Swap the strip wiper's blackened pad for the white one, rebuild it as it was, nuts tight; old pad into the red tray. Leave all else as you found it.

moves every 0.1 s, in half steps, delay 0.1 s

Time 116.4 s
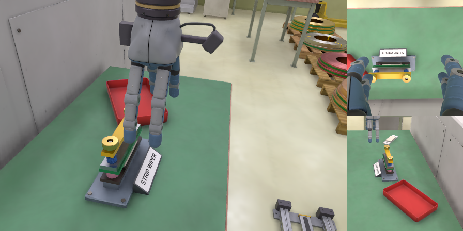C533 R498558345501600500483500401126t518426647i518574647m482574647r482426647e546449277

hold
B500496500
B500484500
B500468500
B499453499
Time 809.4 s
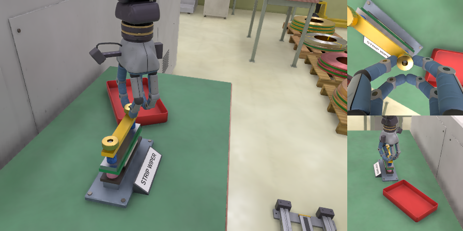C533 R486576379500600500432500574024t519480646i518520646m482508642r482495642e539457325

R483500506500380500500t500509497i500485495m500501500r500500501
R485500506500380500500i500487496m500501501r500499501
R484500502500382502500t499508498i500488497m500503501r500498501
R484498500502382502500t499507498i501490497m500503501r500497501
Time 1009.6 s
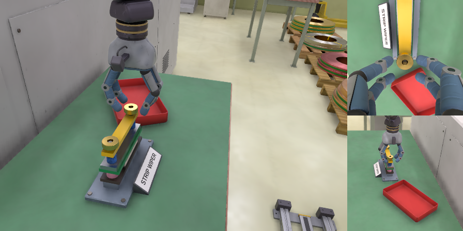C533 R485576380500600500407500536040t518472647i518528647m482527646r482472646e538457325

R513500488498616500500
R511498487500616500500
R506502485500616500500
R504500483498616500500
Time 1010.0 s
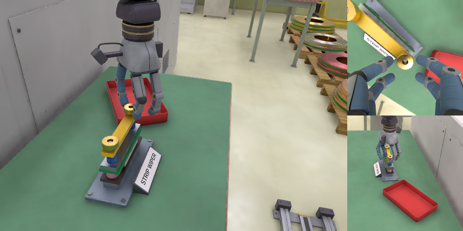C533 R487576377500600500462500592040t518472647i518528647m482527646r482472646e540455323

R500500482498616500500
R498500482498616500500
R494502483500616498500
R490500487500616500500
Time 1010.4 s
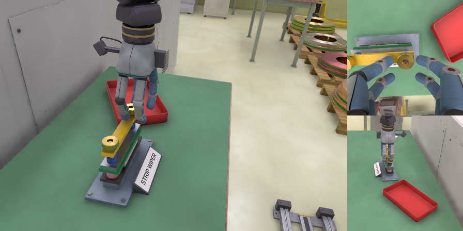C533 R487576374500600500541500591040t518472647i518528647m482527646r482472646e540455322

R486500487500616500500
R485500490498616500500
R483500494498616500500
R484500498498616500500
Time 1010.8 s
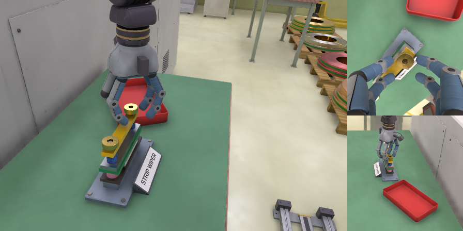C533 R485576371500600500594500533040t518472647i518528647m482527646r482472646e539455321

R482500500498616500500
R482502502498616500500
R486500504500592498500
R494500503500548498500
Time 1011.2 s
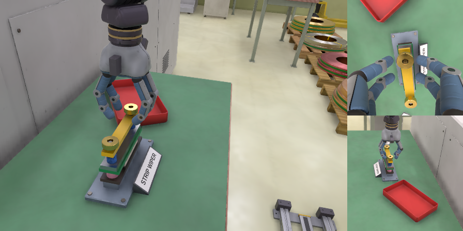C533 R481576372499600500589500455040t518472647i518528647m482527646r482472646e537456321

hold
hold
hold
Rt500504500i500496500m500497501r500503500
Rt500505500i500495500m500494501r500507500
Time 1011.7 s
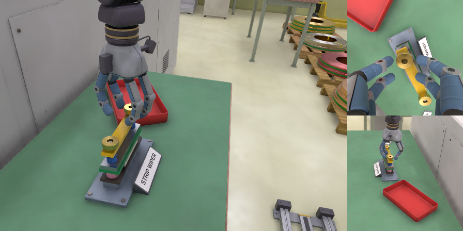C533 R481576372500600500583500445040t518472647i518528647m482527646r482472646e537456322

Rt500505500i500495500m500496500r500510500
Rt500505500i500495500m500494500r500505500
Rt500505500i500495500m500495500r500505500
Rt500501500i500499500m500498500r500501500
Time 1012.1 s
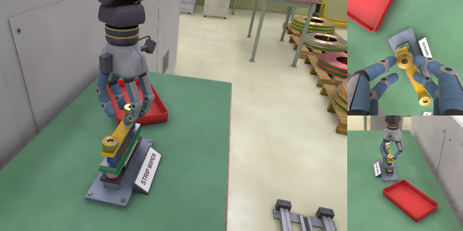C533 R481576372500600500583500445028t518478647i518522647m482522647r482480646e537456322

Rt500505498i500494498m500494498r500507498
R500500500t500509496i500488495m500489495r500512495
Rt500512495i500484494m500486494r500515494
Rt500511496
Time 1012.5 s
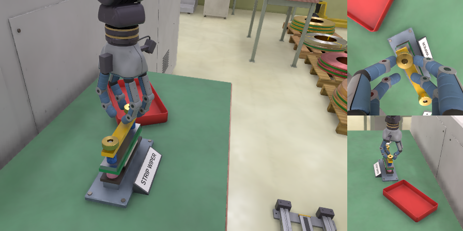C533 R481577372500600500583500445025t518479646i518520646m482513644r482488644e537456322

R500498500500496500500t500512496i500484495m500493498r500507498
R502498500500486500500
R504498498500470502500
R508498497502450502500i500483494r500503499
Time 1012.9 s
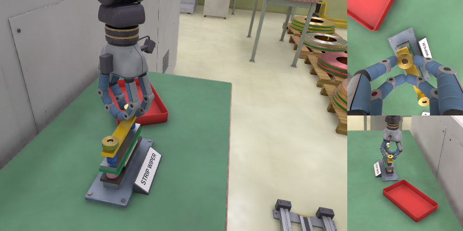C533 R481576372500600500587500450024t519480646i518520646m482507642r482494642e537456322

R512500497502426500500
R516500498502402500500
R516498500500388500500t499510497i500485495m500498500r500502500
R516498502500382500500
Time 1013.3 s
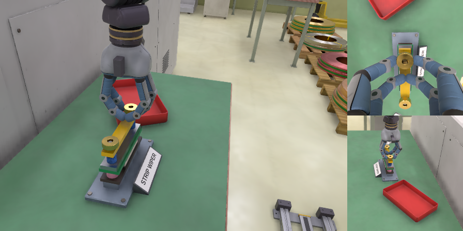C533 R484576372500600500600500504024t519480646i518520646m482507642r482494642e539455321

R515500506502380500500m500499499r500501499
R515500510502380500500t499509497i500486495m500500499r500500499
R512500515500380500500t500507498i500488496m500502500r500498500
R508500517500382500500t500505498i500490497m500503501r500497501
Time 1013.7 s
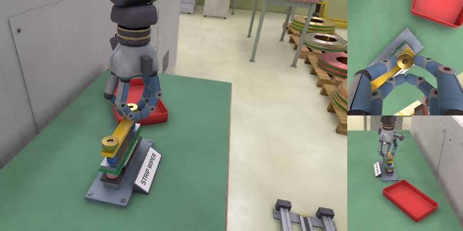C533 R487576373500600500565500576025t519480646i518521646m482508642r482494642e540455321

R506500515500382500500t500507498i500488496m500502501r500498501
R504500516502380502500t499508497i501487496m500499500r500500501
R500500516502380500500t499509497i501486495r500502499
R498500516502380500500i501486495m500497499r500503499
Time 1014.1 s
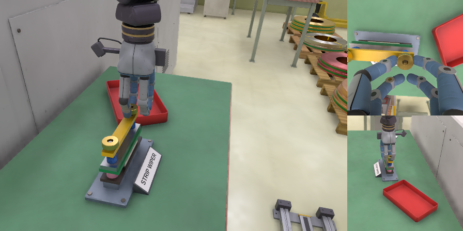C533 R488576376500600500488500599024t519480646i518521646m482509643r482492643e540455323

R490500515500382500500m500499499r500502499
R490500515500382500500t499508497i501487496
R487500512500380500500t499507497i501488496m500501500r500499500
R485498508502380500500
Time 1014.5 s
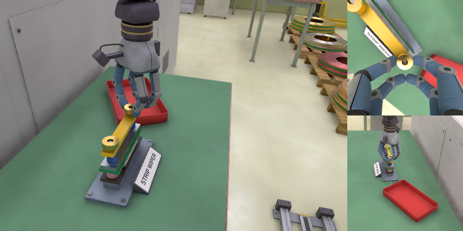C533 R486576379500600500419500558024t519480646i518520646m482508642r482493642e538457325

R483498506502380500500t499508497i501487496m500499500r500501500
R482500500502382500500t500509497i501486495
R482500500500382502500t500511496i501484494m500496498r500504498
R483500496500382502500t500512496i501484494
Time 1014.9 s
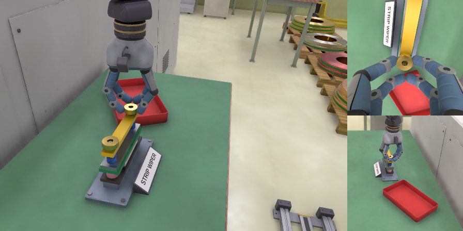C533 R482576380500600500402500480024t519480646i518520646m482508642r482493642e536458326

R485500490502380500500i501484494
R485498490502380500500i501485495m500497499r500503499
R488500485500380500500i501484494
R490500485500382502500i501485495
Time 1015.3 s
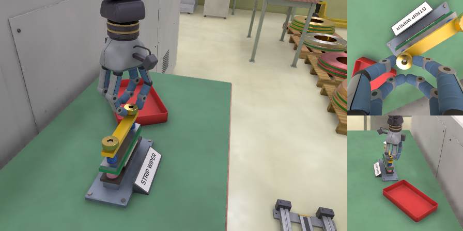C533 R480576378501600500449500414023t520480646i518519646m482507642r482494642e535458325

R494500483502382502500t498512496i501485495
R502500482502380500500i502485495
R500498484500392500500i502485495r500502499
R505500487500414500500t499511496i502486495m500498499
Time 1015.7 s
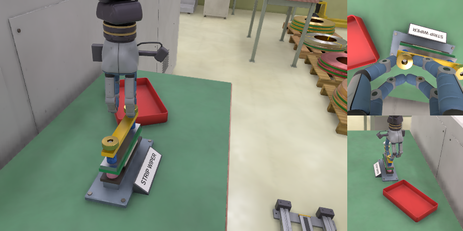C533 R479576375500600500528500404024t519480646i518520646m482507642r482494642e535457323

R503500492500444502500i502485495m500499500r500501500
R504500496500474500500t500510497i502486495
Ri502487495
Ri502487496m500499500r500501500
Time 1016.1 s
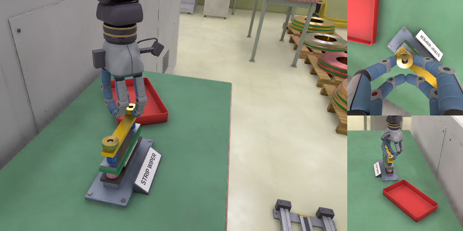C533 R480576373500600500558500418024t519480646i518520646m482508642r482494642e536457322

Rt499509497i502488496m500500501r500499500
R500500500500502500500t500505498i501494498m500499500r500500499
R500500500500508500500t500501500i500499500m500500499r500501500
R498500502500520500500t500499500i500501500m500500499r500499500
R496500504500534500500m500501500
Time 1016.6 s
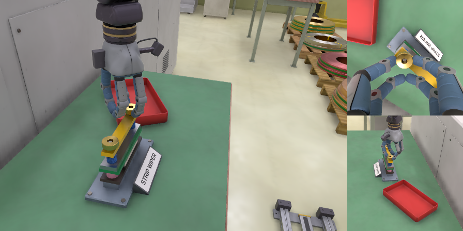C533 R480576373500600500554500416026t519478647i518520646m482508643r482493642e536457322

R497500508500558500500t500499500i500501500m500502500
R497500512498586500500i500501500r500498500
R500500516498606500500t500496500i500505500m500506501r500494501
R500500518500612500500t500492499i500508500m500514503r500485503
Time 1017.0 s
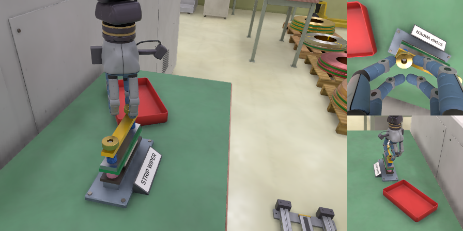C533 R479576375500600500520500402029t519477647i518522646m482509642r482492642e535457323

R504500518500614500500i500506500m500515503r500484503
R508502515498614500500t500497500i500503500m500513503r500486503
R512502513498614500500t500502500
R512500513500614500500m500504501r500495501
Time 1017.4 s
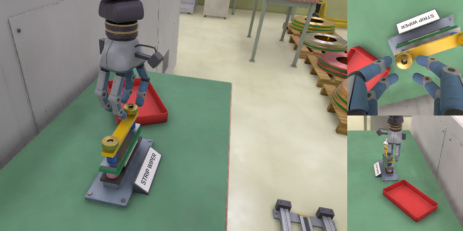C533 R480576379500600500436500423042t519470646i518528646m482525646r482476646e536458325

R515500508500614500500
R517500506498614500500
R516500502498612500500m500501500
R516500500498612498500
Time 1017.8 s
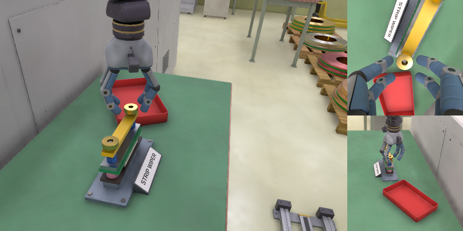C533 R483576380499600500400499492040t519472646i518528646m482527646r482472646e537458326

R516500496500614498500
R515500492500614500500
R515500488500614500500
R513500486498614500500
